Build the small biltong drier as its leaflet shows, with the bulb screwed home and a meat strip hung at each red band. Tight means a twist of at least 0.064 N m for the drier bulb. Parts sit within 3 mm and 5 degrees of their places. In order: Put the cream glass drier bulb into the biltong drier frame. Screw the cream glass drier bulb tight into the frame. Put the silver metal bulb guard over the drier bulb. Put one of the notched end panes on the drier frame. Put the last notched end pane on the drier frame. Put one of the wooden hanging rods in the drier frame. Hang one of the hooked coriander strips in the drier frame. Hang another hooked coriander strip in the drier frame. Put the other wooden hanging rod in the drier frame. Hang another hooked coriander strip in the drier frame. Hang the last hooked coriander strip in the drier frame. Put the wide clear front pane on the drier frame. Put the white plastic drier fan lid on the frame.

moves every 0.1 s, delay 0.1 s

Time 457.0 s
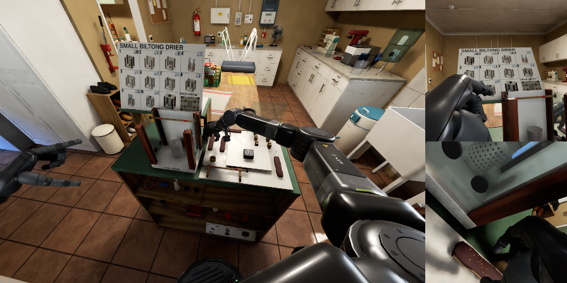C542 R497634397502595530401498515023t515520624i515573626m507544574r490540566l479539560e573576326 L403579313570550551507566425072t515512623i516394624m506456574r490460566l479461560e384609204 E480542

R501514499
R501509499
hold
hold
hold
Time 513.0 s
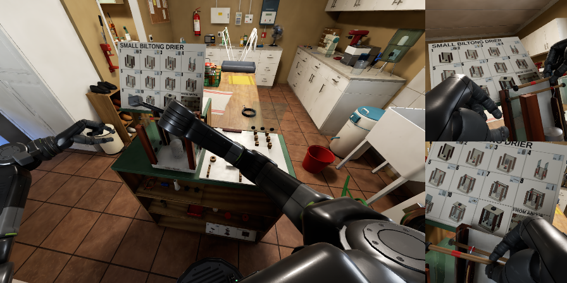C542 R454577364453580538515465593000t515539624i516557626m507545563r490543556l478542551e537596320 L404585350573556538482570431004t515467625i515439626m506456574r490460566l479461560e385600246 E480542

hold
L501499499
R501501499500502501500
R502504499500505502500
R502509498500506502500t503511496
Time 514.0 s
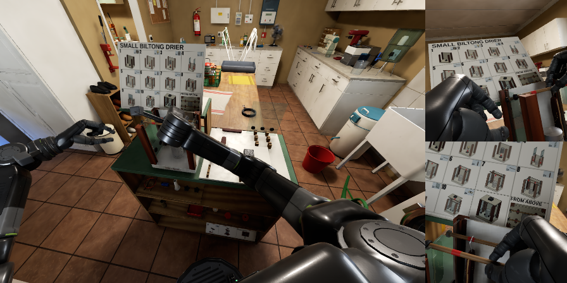C542 R454585364453578540521466591000t516539624i516557626m507545563r490543556l478542551e537601317 L404585349573556538482570431004t515467625i515439626m506456574r490460566l479461560e385600246 E480542

R502507499
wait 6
R502498499
hold
hold
R502499500
hold
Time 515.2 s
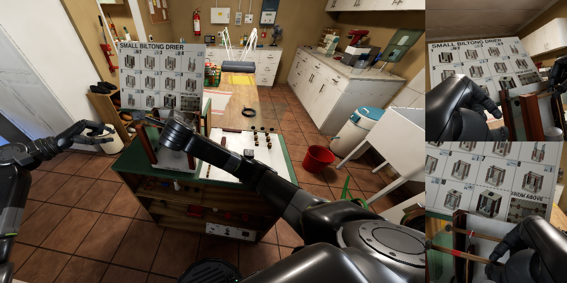C542 R455587364453578540521466591000t516539624i516557626m507545563r490543556l478542551e538602316 L404585349573556538482570431004t515467625i515439626m506456574r490460566l479461560e385600246 E480542

Rt501508498i502491497
Rt500503499i500497499
Rt500499500i500501500
Rt500499500i499502500
Rt501498500i500502500
Rt501498500i500502500
Rt500494500i499505500m500500502r500499501l500499501
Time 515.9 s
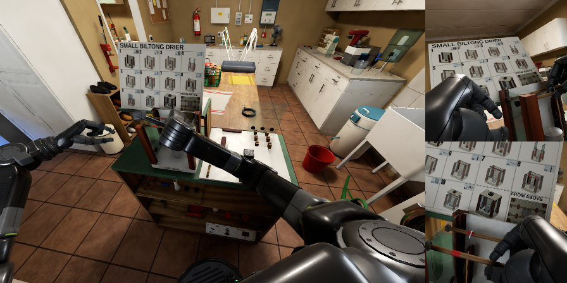C542 R455587364453578540521466591000t516537625i516559626m507545563r490543556l478542551e538602316 L404585349573556538482570431004t515467625i515439626m506456574r490460566l479461560e385600246 E480542

Rt499489500i499510500m500497504r500499502
Rt499486500i499513500m500499507r500498506l500499504
Rt500489500m500500504r500499504l501499504
Rm500500503r500497504l501499506
Rm499500505r500498504
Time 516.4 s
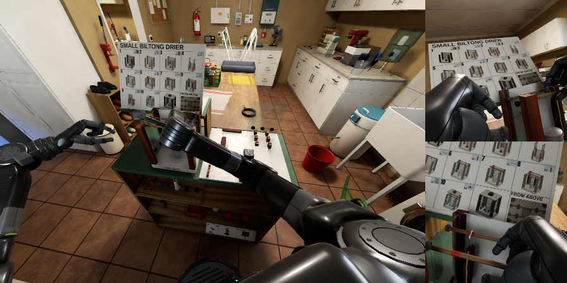C542 R455587364453578540521466591021t515522625i515573626m507543569r490541561l478540555e538602316 L404585349573556538482570431004t515467625i515439626m506456574r490460566l479461560e385600246 E480542

Rl500500503
Rl500500502
Rr500501501
Rr500501501
R502497499r500501501
R502488499e497492505
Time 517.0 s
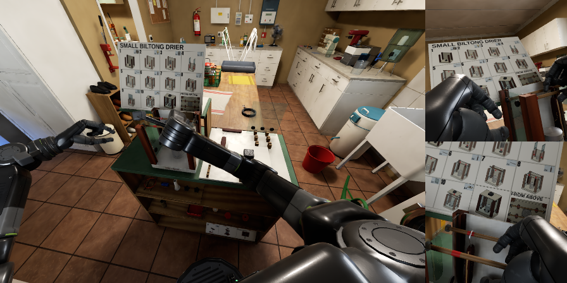C542 R455587364453578540521466591023t515521625i515574626m506543573r490540565l478539559e538602316 L404585349573556538482570431004t515467625i515439626m506456574r490460566l479461560e385600246 E480542

R501477499r500500501e494486508
R502468499501500500500e491482510
R505465500501500499500e491481510
R515467503501499496500e501481512
R528472507502498492500e514481513
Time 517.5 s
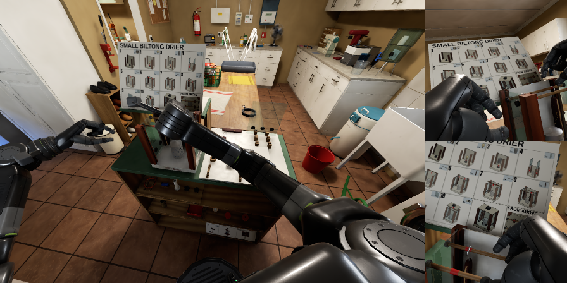C542 R456574364454579541520464591023t515521625i515574626m506543573r490540566l478539559e536594321 L404585349573556538482570431004t515467625i515439626m506456574r490460566l479461560e385600246 E480542

R542480513503497488500
R550488518503496485500
R553497523502497483500
R552504525500498483500
R548512528499499484500e539493502
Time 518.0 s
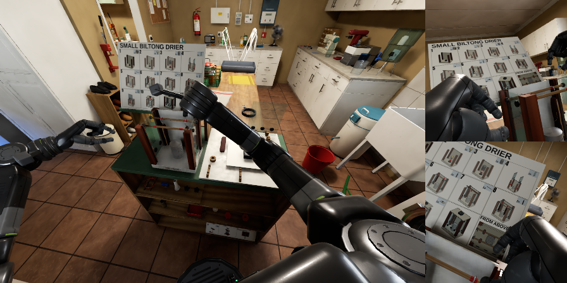C542 R478570373472586542507458591023t515520625i515574626m506543573r490540566l478539559e551589325 L404585349573556538482570431004t515467625i515439626m506456574r490460566l479461560e385600246 E480542

R545517531498500486500e537494500
R542523533498501487500e533497497
R539526533497502488500e526499496
R536530534496503490500e521501495
R534532535495503492500
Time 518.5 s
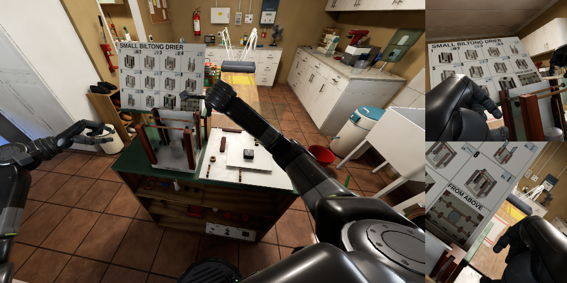C542 R498581389492592538500462592023t515521625i515574626m506543573r490540566l478539559e566587324 L404585349573556538482570431004t515467625i515439626m506456574r490460566l479461560e385600246 E480542

R532534535494504494500
R531535535493504495500
R529536535493505496500
R529536535492505497500
R529537535492505498500
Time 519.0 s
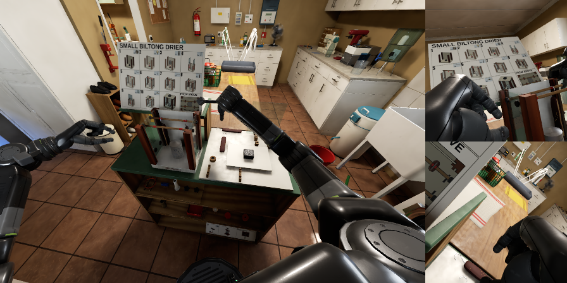C542 R513599406502596526503474596023t515520625i515574626m506543573r490540566l478539559e569588323 L404585349573556538482570431004t515467625i515439626m506456574r490460566l479461560e385600246 E480542

R529537534492505500500
R529537534491505501500
R530537533491505502500
R530537531491504503500
R529537528492504503500
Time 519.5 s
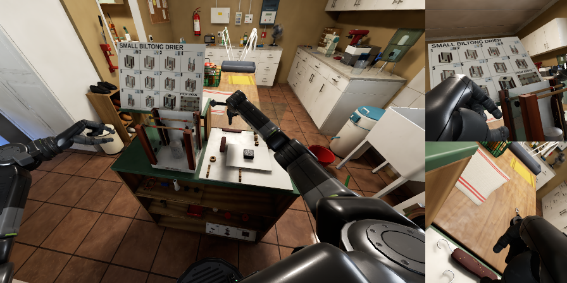C542 R527617421502599511511489599023t515521625i515574626m506543573r490540566l478539559e564586325 L404585349573557538482570431004t515467625i515439626m506456574r490460566l479461560e385600246 E480542

R521531520494503503500
R514523512496502502500
R507512505
hold
R500499499
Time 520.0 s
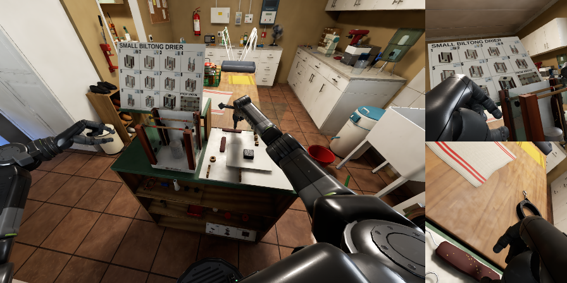C542 R534628427500600504514496599023t515521625i515574626m506543573r490540566l478539559e558583326 L404585349573556538482570431004t515467625i515439626m506456574r490460566l479461560e385600246 E480542

hold
hold
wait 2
R499499499
hold
R499498499
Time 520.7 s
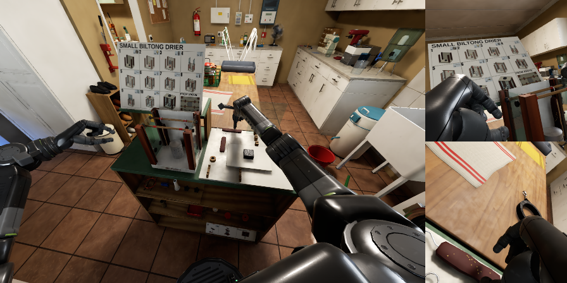C542 R533628427500600504514496599023t515521625i515574626m506543573r490540566l478539559e558583327 L404585349573556538482570431004t515467625i515439626m506456574r490460566l479461560e385600246 E480542

hold
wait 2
R500508497500501500500
R500517496
R500522496500501500500
R500518498
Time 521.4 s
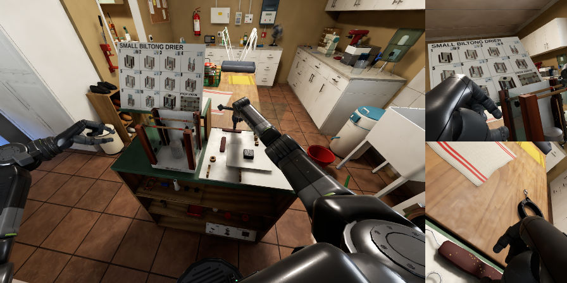C542 R533631427500600504515496599023t515521625i515574626m506543573r490540566l478539559e557585326 L404585349573556538482570431004t515467625i515439626m506456574r490460566l479461560e385600246 E480542

R500515498
R500513498
R500508499
hold
hold
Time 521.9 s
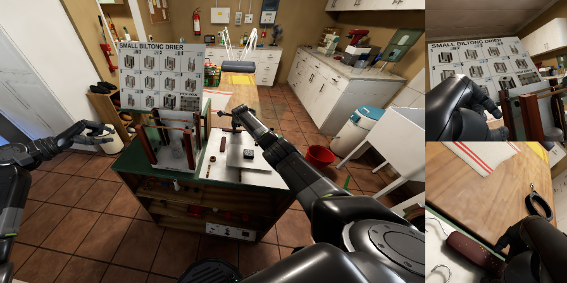C542 R533638427500600504515496599023t515520625i515574626m506543573r490540566l478539559e555587325 L404585349573556538482570431004t515467625i515439626m506456574r490460566l479461560e385600246 E480542

hold
Rt500503500i500495500 L512496497498500500500t500502500i500498500e496498497
Rt500506500i500493500 L524493495495501501500t500507500i500493500
Ri500493500 L539489492492503502500t500509500i500492500
Rt500506500i500492500 L549487491491505502500
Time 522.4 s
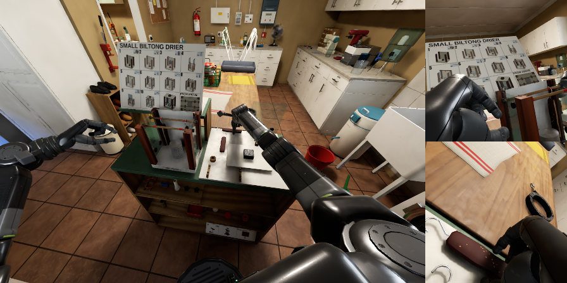C542 R533638427500600504515496599018t515523625i515570626m506543573r490540566l478539559e555587326 L409584348573558535481567428010t515471625i516436626m506456574r490460566l479461560e383599245 E480542

Rt500505500i501492500 L557486490489506501500
Rt500505499i500497499 L560487489488506501500
Rt500506499i501493498 L559487489488505501500
Rt501513497i502487496m500501498r500500498l501500498 L560487490489506502500
Rt501519494i503480493m500500497r500500497 L559487490489506501500
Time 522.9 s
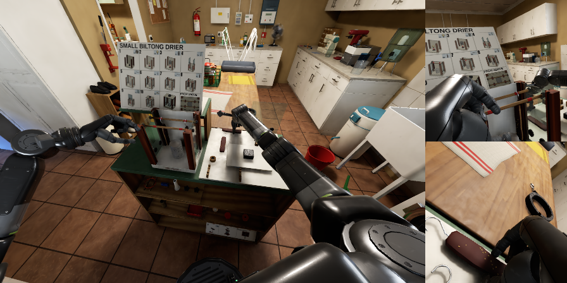C542 R533638427500600504515496599014t515525625i515565626m506543574r490540566l478539559e555586326 L435578343574565517473552419017t515476625i516431626m506456574r490460566l479461560e383595249 E480542

Rt502521494m500500497l501500497 L560487491488507501500
Ri503480494m500500497r500500497 L559487490488506501500e509484527
R501498499i503481494m500500497r500500497l500500498 L559487491488507501500
R501490499m500500497r500500497l500500498 L558487491489506501500
R500480498m500500497r500500497l500500498 L558487491489507501500
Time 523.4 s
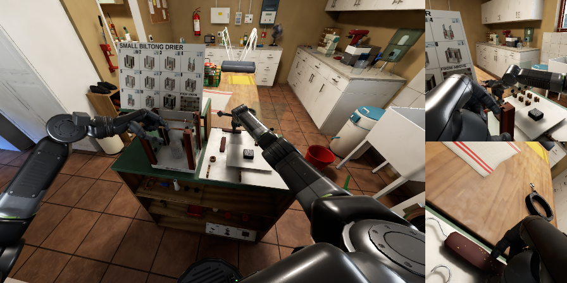C542 R533638427500600504515496599013t515526625i516563626m506544569r490540562l479539556e555587326 L461574339573568498464537414017t515476625i516431626m506456574r490460566l479461560e386590259 E480542

R500469499 L559486490489507501500
R499466497t502521494m500500497r500501497l500501498e510490503 L559486490490506500500
R494471490500494502500 L558488490490506500500
R490480480499488504500m500500497l500501498 L554491491492505500500
R486487467499479507500 L545495492494504500500
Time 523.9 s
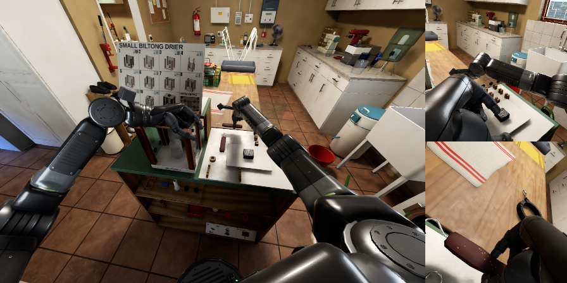C542 R532626425498600504511496599013t515526625i516563626m506544565r490541558l479540553e563585325 L491567333571566477453519414017t515476625i516431626m506456574r490460566l479461560e401582276 E480542

R484489456499474510500m500501498r499501499l500501499 L532499492497502500500
R486490447498471513500 L516501495498501500500
R488488444497470516500
R492487443496471519500r500502499
R494485443496472520500
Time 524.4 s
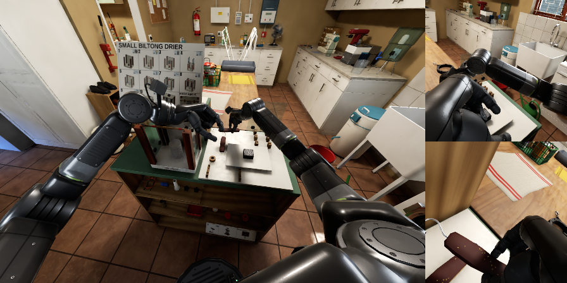C542 R524621403479598497470497595013t515526625i516563626m506545563r490541557l478542551e582594314 L502567331570565471451515414017t515476625i516431626m506456574r490460566l479461560e405581280 E480542

R497484443495473521500
R498482443494473522500
R499480444492475523500 L500499498
R499478445491475524500
R498477446490476524500
